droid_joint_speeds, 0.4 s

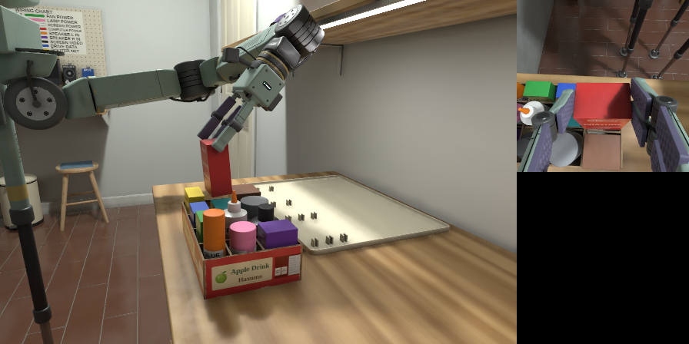R joints -18 97 77 85 42 110 93, 581 -252 986, -64 -8 -76, -12 99 -1, 56. Torso joints 616. Base. Camera 495 -831 1082, 26 93 -26, 96 -27 2

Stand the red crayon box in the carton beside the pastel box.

[0.05, 0.02, 0.23, -0.13, -0.12, 0.01, 0.21, 0.62, 0.002, 0.000, 0.000, 0.000]
